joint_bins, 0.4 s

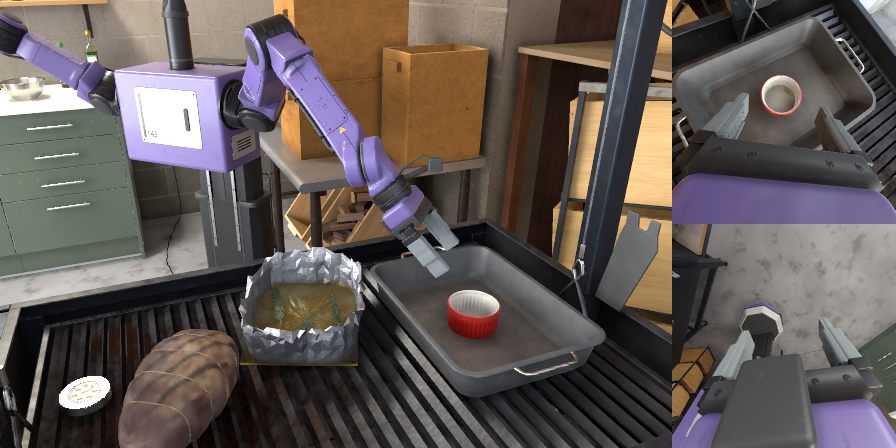R joints 146 44 46 72 79 129 150, 528 -364 339, 0 0 -100, 0 -100 0, 94. L joints 139 27 -48 80 -27 -31 -97, 379 792 139, -5 68 -73, 100 8 0, 94. Torso joints 745. Camera 1212 980 578, -82 -39 -41, -42 91 -2

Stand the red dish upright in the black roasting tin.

128 128 128 128 128 128 128 255 136 122 127 133 129 123 127 255 128
